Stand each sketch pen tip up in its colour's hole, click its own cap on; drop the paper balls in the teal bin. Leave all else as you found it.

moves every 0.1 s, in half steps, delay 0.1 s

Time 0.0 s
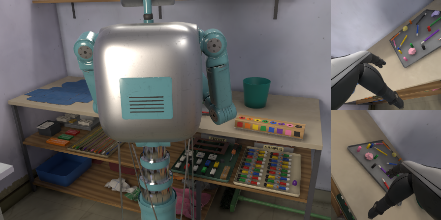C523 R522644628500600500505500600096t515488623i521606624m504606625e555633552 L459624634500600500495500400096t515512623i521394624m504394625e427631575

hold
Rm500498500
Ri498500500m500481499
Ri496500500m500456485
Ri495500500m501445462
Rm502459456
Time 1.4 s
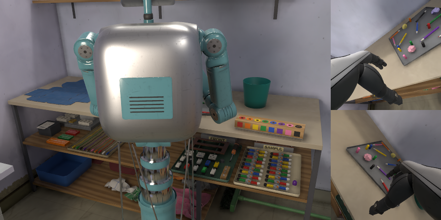C523 R523640629500600500505500600059t515496624i515596625m506544575e555633554 L457629633500600499495499400086t515504624i521403626m504402625e424632572

R544472543500494506500t500511493i500487485 L451586482492500500500t500488500i500511500m500512500e410502445
R550476550500492508500t500512486i501488485 L447590476490500500500t500488500i500511500m500512500
R556480554500492510500t500511484i501490490 L447590470490500500500t500498500i500501500m500504500
R560482556500492510500t501509488i502490496 L447586466490500500500t500486499i500507499m500503499
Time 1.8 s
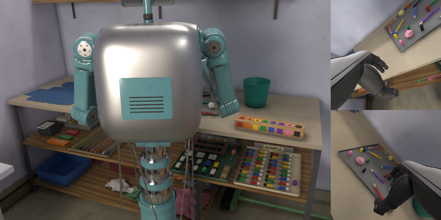C523 R532634639494600500500500600034t516512615i516577609m506544574e561630562 L446648629500600491495491401058t515490624i521417626m504417625e406632561

R560484558500492510500t501511494i501490499 L448584458492500500500t500499500i500503500m500503500
R560484558500492510500t501510498i501495500 L448582452492500500500t500497500i500505500m500505500
R562486558500492510500t501510499i500495500 L450578446492500500500t500497500i500503500m500501500
R562486558500490512500t500503499i501495498m500500499 L450574440492500500500t501478496i500514498m500505499
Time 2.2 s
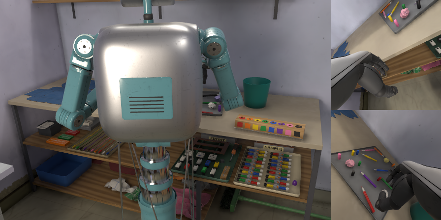C523 R545630651486599499493500600018t517524606i517568608m506544574e567626570 L435666619499599485495485401050t515485624i521421625m504421625e396630544

R560486558498490512500t500496500i500498500m501500500 L452572436492500500500t500499500i500501500m500502500
R558486556498492510500t500500501 L452570432494500500500
R556488554500492508500t501502500m500500501 L453566428494500500500
R554488552500494508500 L453564426494500500500
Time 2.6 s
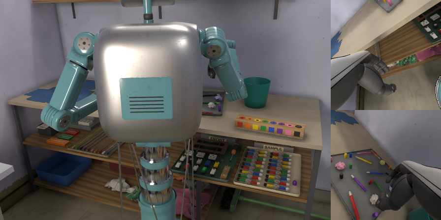C523 R559627665477597496485500599014t517526607i517566608m507544574e575617582 L423683603499598479495479402044t515482624i521423625m504423625e386620526

R552490550498494508500t500505498i501494498m500500499 L455562426t500502500
R550490548500494508500t501513495i503486494m500500497 L455560424496500502500
R546490542500494506500t500501501i500501501m499500500 L455560422496500502500
R541490539500496506500t500497502i499506502m500500501 L457560419496500500500
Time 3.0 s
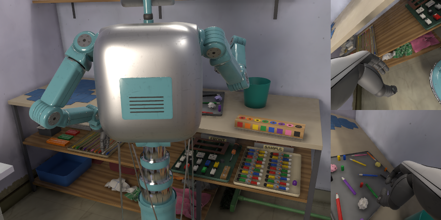C523 R569625674472596495481500598001t518534604i519557604m506544573e577610589 L414694588499597476495476403046t515484624i521423625m504423625e383614517

R535492535500496504500 L459556421
R531494531498498504500 L461550427498500500500
R527494527500498502500 L466544437
R525494523 L472536449
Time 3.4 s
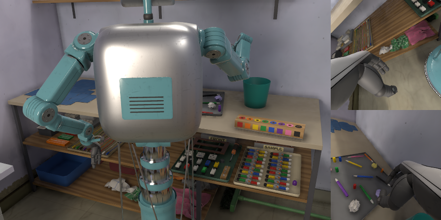C523 R576623681468595493478500598011t518529606i518566608m506544574e579601596 L406706572499597475495475403046t515484624i521423625m504423625e381608510

R517496515500500500500 L483524465
L491510484
L498502498
hold
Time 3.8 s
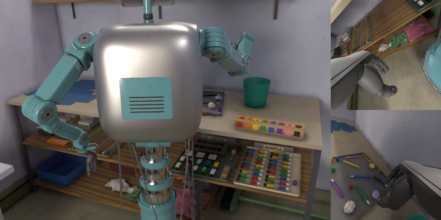C523 R579623684468595493478500598011t518529607i518566608m506544574e580596599 L402710566499597475495475403046t515484624i521423625m504423625e382606507

hold
B503503499
B509510495
B518519490
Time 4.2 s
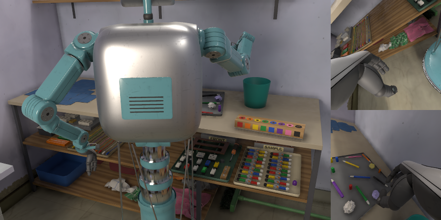C523 R579623684468595493478500598011t518529607i518566608m506544574e579596600 L402710567499597475495475403046t515484624i521423625m504423625e381606508

B528528486
B535536483
R498502504 B539541480
B541542479
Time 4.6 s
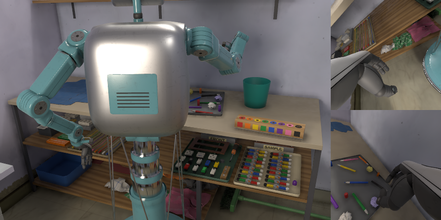C523 R571623695468595495484500599011t518529607i518566608m506544574e567596611 L388710588497597475489475404046t515484624i521423625m504423625e365606531

B542542479
B540540480
B535536482
B529530485
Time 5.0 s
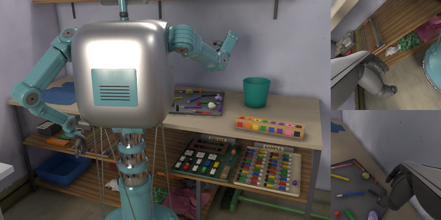C523 R564623709468595497490500600011t518529607i518566608m506544574e555596624 L375710613496597475483474405046t515484624i521423625m504423625e348606557

B521522489
B512513493
hold
hold
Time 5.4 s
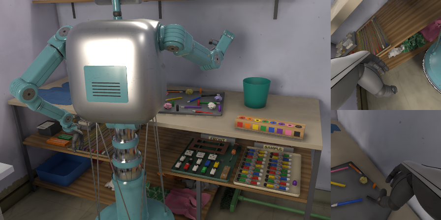C523 R562623713468595497492500600011t518529607i518566608m506544574e551596629 L370710622495597475481474405046t515484624i521423625m504423625e342606567

hold
hold
hold
hold
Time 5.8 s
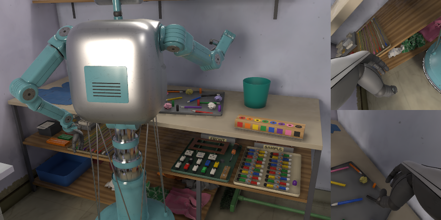C523 R562623713468595498492500600011t518529607i518566608m506544574e551596629 L371710621495597475481475405046t515484624i521423625m504423625e342606566

hold
R500502500 L500502500
R500510500e502510500 L500510500e504508497
R500524500e504526501 L500520500e506520497
R500538502e504542501 L500532500e508532497
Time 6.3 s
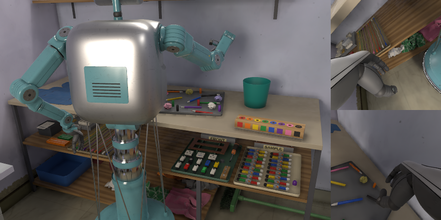C523 R562624713468595498492500600011t518529607i518566608m506544574e551597629 L371712621495597475481475405046t515484624i521423625m504423625e343607566

R500546502e504550501 L500544498e510540500
R500554500e504554499 L500554498498500500500e513546504
R502550500500500500500e506550499 L500548500e511542504
R502540500e506546501 L500538500e506536501
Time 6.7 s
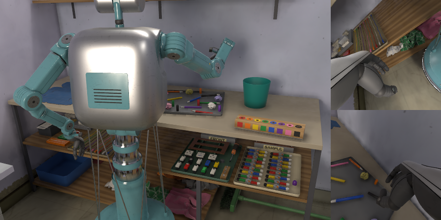C523 R562635713468595497492500600011t518529607i518566608m506544574e552607629 L371722621495596474481474405046t515484624i521423625m504423625e345615567

R500536500e507546503 L500536500e506534501
R498538500e507548503 L500538500e506534501
R500540500e507548503 L500540500e505536503
R500540500e506548501 L500540500e507536503
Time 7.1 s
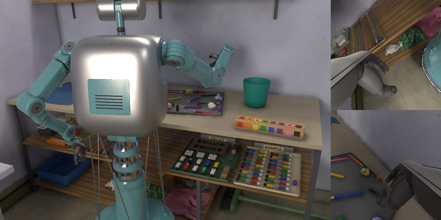C523 R562644713468595497492500600011t518529607i518566608m506544574e553618629 L371730621495596474481474405046t515484624i521423625m504423625e346623567

R500540500e506548501 L500540500e507536503
R500540500e508548501 L500538500e507534503
R500538500498500500500e508548501 L500538500e507534503
R500538500e508548501 L500540500e507536503
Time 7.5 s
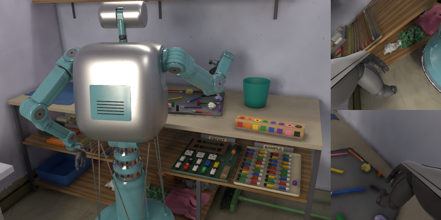C523 R562653713468595497492501600011t518529607i518566608m506544574e555631629 L371740621495596474481474405046t515484624i521423625m504423625e348632568

R500540500e508550501 L500542502e507536505
R500538500e510550498 L500540502e509536504
R500528498502500500500e514548498 L500532502502500500500e506530501
R500514498e512534498 L500518502e504518497
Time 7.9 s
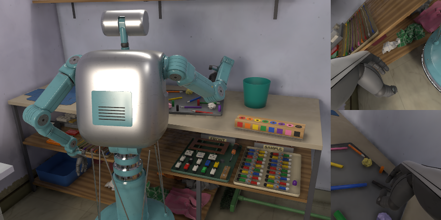C523 R562661713468595497492501600011t518529607i518566608m506544574e556639629 L371748621495597474481474405046t515484624i521423625m504423625e349638569

Re508512499 L500506502
hold
hold
hold
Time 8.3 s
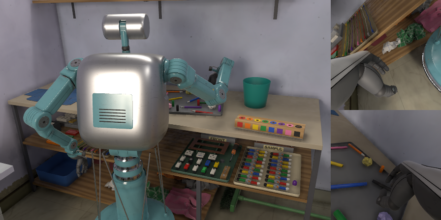C523 R562661713468595498492500600011t518529607i518566608m506544574e558643629 L371749621495597475481475405046t515484624i521423625m504423625e350640568

hold
E496500
E478498
E447496
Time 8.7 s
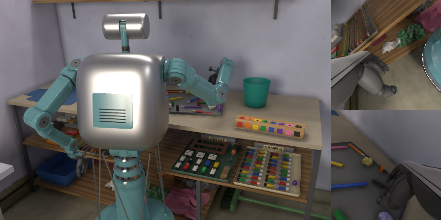C523 R562661713468595497492500600011t518529607i518566608m506544574e558643629 L371749621495597475481475405046t515484624i521423625m504423625e350640568

E413494
E387492
R500500500 E374491
E377492
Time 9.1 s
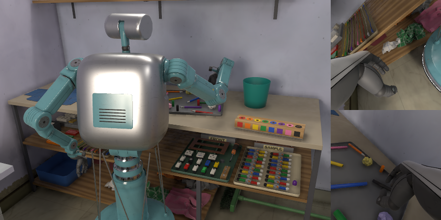C523 R562661713468595497492500600011t518529607i518566608m506544574e558643629 L371749621495597475481475405046t515484624i521423625m504423625e350640568

E396493
E428495
hold
hold
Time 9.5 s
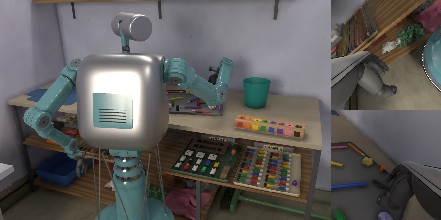C523 R562661713468595497492500600011t518529607i518566608m506544574e558643629 L371749621495597475481475405046t515484624i521423625m504423625e350640568

hold
hold
hold
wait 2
R510498515501500494500t499494500i499505500
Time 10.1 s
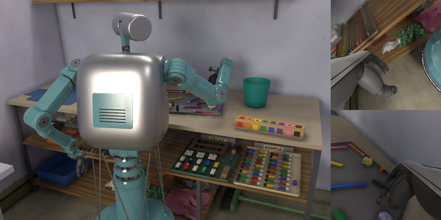C523 R562661713468595497492500600011t518529607i518566608m506544574e558643629 L371749621495597475481475405046t515484624i521423625m504423625e350640568

R518494532502498485500i499506500
R522492541501498479500t499495500
R523496544503498476500
R518512536503498476500
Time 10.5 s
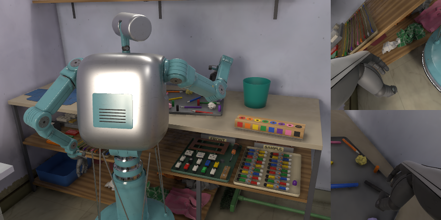C523 R567660719479598498491500600020t517523607i517571608m506544574e558639633 L371749621495597475481474405046t515484624i521423625m504423625e350640568

R512528523503498479500
R505536512502500485500
R500534504501500491500
R500520500
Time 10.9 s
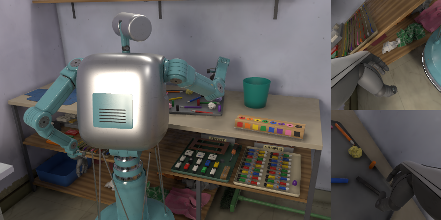C523 R569666724492600499490500600020t517523607i517572608m506544574e557638636 L371749621495597475481474405046t515484624i521423625m504423625e350640568

hold
hold
R500500500
hold
R500506500
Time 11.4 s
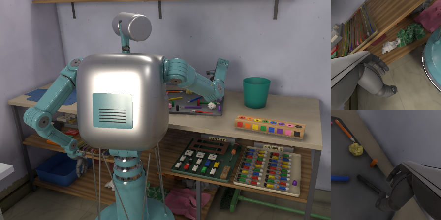C523 R569668724493600499490500600020t517523607i517572608m506544574e556639635 L371749621495597475481474405046t515484624i521423625m504423625e350640568

R498510499
R498512499
R499510502
R500512500
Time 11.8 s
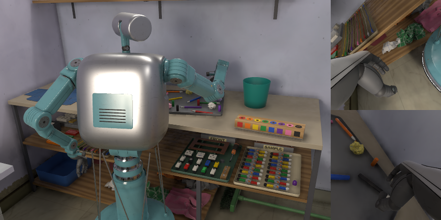C523 R569670724493600499490500600020t517523607i517572608m506544574e556640635 L371749621495597475481474405046t515484624i521423625m504423625e350640568

R500512500
R500512500
R500512500
R500512500503502499500
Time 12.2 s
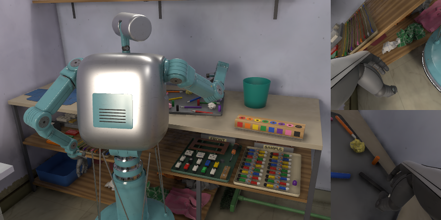C523 R569672724493600499490500600020t517523607i517572608m506544574e556641635 L371749621495597475481474405046t515484624i521423625m504423625e350640568

R500512500
R500510500500500500500
R500510500
R500510500
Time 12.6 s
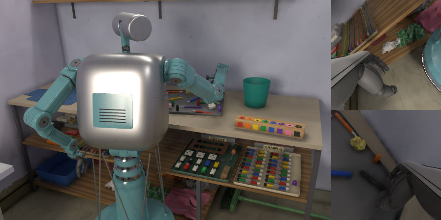C523 R569675724493600500491500600020t517523607i517572608m506544574e555642634 L371749621495597475481474405046t515484624i521423625m504423625e350640568

R500510500
R499508502
R500508500
R500508500
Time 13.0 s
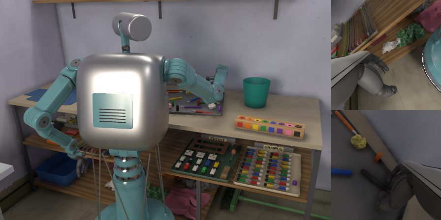C523 R569677724493600500491500600020t517523607i517572608m506544574e555642634 L371749621495597475481474405046t515484624i521423625m504423625e350640568

R500508500
R498506499
R500506500
R500506500
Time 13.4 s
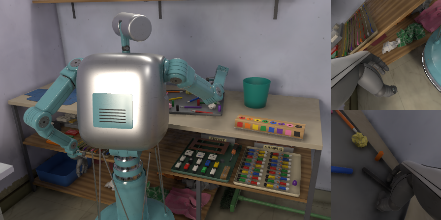C523 R569678724493600500491500600020t517523607i517572608m506544574e555643634 L371749621495597475481474405046t515484624i521423625m504423625e350640568

R500508500
R500510500
R500500500
hold
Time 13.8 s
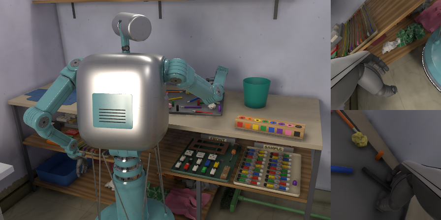C523 R569679724493600500491499600020t517522606i517571607m506544574e555643634 L371749621495597475481475405046t515484624i521423625m504423625e350640568

hold
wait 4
R500498500t500503500i500498500
Rt501505500i501495500
hold
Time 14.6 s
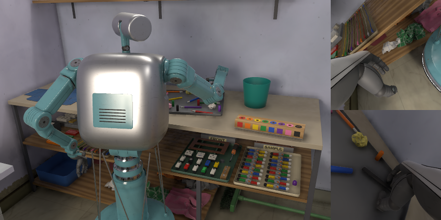C523 R569678724493600500491500600017t517525606i517569607m506544574e555643634 L371749621495597475481474405046t515484624i521423625m504423625e350640568

Ri501495500
Ri500495500
Rt500501500i500495500
Rt500502500i500495500
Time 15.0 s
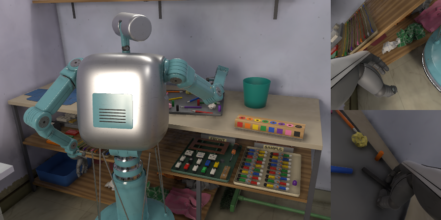C523 R569678724493600500491500600011t517528607i518563608m506544574e555643634 L371749621495597475481474405046t515484624i521423625m504423625e350640568

Rt500503500i500495500
Rt500504500i500495500
Rt500504500i500495500
Rt500504500i500495500
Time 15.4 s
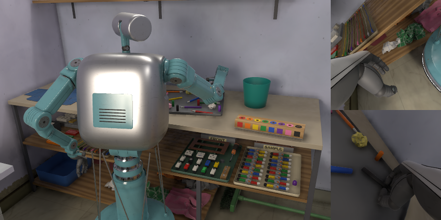C523 R569678724493600500491500600004t517532607i518558608m507544574e555643634 L371749621495597475481474405046t515484624i521423625m504423625e350640568

Rt500504500i500495500
Rt500501499i500498499
Rt501506496i501493495m500500498
Rt502511493i503489492m500500497
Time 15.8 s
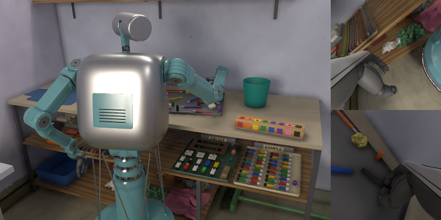C523 R569678724493600500491500600002t517533607i519556608m507544574e555643634 L371749621495597475481474405046t515484624i521423625m504423625e350640568

Rt502513493i503488492m500500497
Rt502513494i503487492m500500497
Ri503486492m500500497
Rm500500497
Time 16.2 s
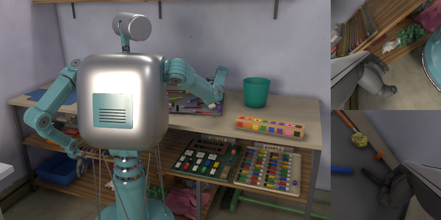C523 R569678724493600500491500600000t518535605i519555608m507544570e555643634 L371749621495597475481474405046t515484624i521423625m504423625e350640568

Rt501513494m500500497
hold
R500496500m500500497
R501476498
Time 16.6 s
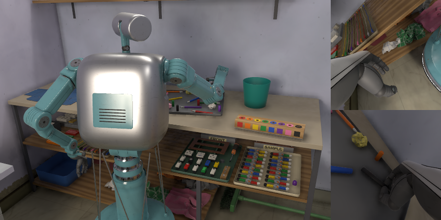C523 R569678724493600500491500600000t518535606i519555608m507544567e555643634 L371749621495597475481474405046t515484624i521423625m504423625e350640568

R503450495m500500497
R509428485500498496500
R516418472499500490500
R524418456501500487500m500501499
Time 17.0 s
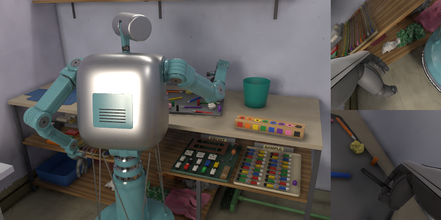C523 R571664721497600500490500600000t518535606i519555608m507544564e559640633 L371749621495597475481474405046t515484624i521423625m504423625e350640568

R533426440502500485500
R538438427500500484500
R542450420501500482500
R547458416501500479500
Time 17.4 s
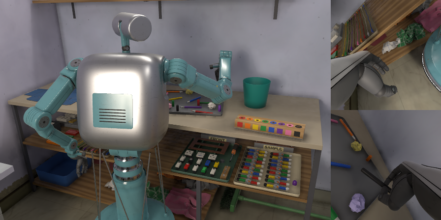C523 R578651708508600501491500600000t518535606i519555608m507545563e565638625 L371749621495597475481475405046t515484624i521423625m504423625e350640568

R549464413501500479500
R547470412502500478500
R547474412501500475500
R546474414500502472500e515496423
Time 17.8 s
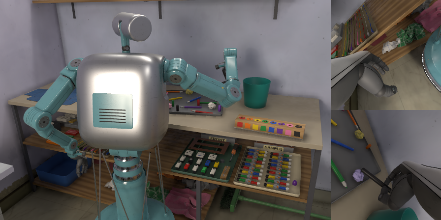C523 R589644689524597503491499600000t518535606i519555608m507545563e572637608 L371749621495597475481475405046t515484624i521423625m504423625e350640568

R545476415500502472500e503506428
R545480415500502472500
R545482415501502470500
R546484414502502469500
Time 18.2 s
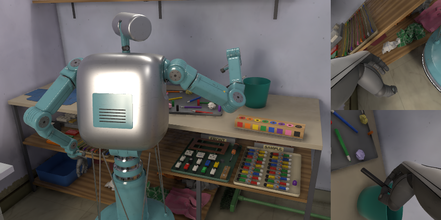C523 R599638671544590504492500600000t518535606i519555608m507545563e574637592 L371749621495597475481475405046t515484624i521423625m504423625e350640568

R549484413501502466500
R550484411501502466500
R549484408501504466500
R549486408501504463500
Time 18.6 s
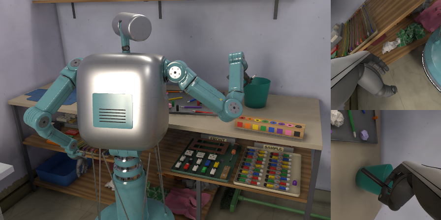C523 R612633649568574505493500600000t518535606i519555608m507545563e565645576 L371749621495597475481475405046t515484624i521423625m504423625e350640568

R548486410501504463500t501512494i503486490
R550486411501506463500
R551486409501506463500
R551486409500506465500e449526468
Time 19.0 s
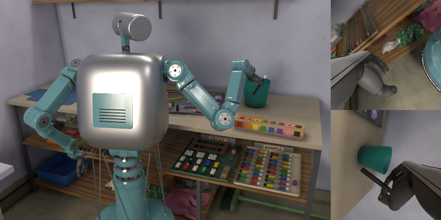C523 R622630632583555504495500600000t518535606i519555608m507545563e557651568 L371749621495597475481475405046t515484624i521423625m504423625e350640568

R550488411500506468500e454522473
R550490411499506469500e458518473
R551492409499508469500
R553494410500508472500
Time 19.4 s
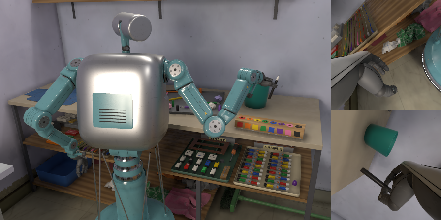C523 R633626612594534500500501600000t518535606i519555608m507545563e547655561 L371749621495597475481475405046t515484624i521423625m504423625e350640568

R553500410498508476500
R553506410499508478500
R551516414498510480500
R547534421498510485500e482504494
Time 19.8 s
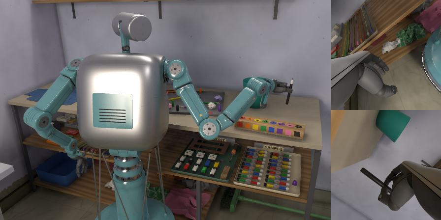C523 R645626593598517495505501600000t518535606i519555608m507545563e542655555 L371749621495597475481475405046t515484624i521423625m504423625e350640568

R541552431498510487500e483510501
R527564454500508493500e480516507
R515566474499506495500e479518511
R507558488e483516513
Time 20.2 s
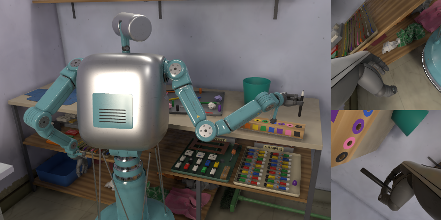C523 R652637580599509488512501599000t518535606i519555608m507545563e538657555 L371749621495597475481474405046t515484624i521423625m504423625e350641568

R503544495499504497500
R500526500
hold
hold
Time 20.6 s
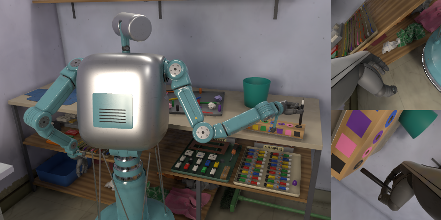C523 R653645579599507486514501599000t518535606i519555608m507545563e535660557 L371749621495597475481474405046t515484624i521423625m504423625e350640568

hold
R498500499502500501500
R494502499503500502500
R494504499503500502500
R496506500
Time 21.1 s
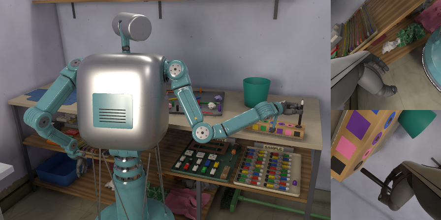C523 R652646578599508486514500599000t518535606i519555608m507545563e534660557 L371749621495597475481474405046t515484624i521423625m504423625e350640568

R498508499
R500508500
R500506500
R500506500
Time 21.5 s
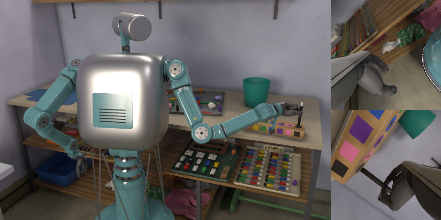C523 R652647578599509486514499599000t518535606i519555608m507545563e534661558 L371749621495597475481474405046t515484624i521423625m504423625e350640568

R500508500
R500508500t501512495i503486489
R500506500
R500508500
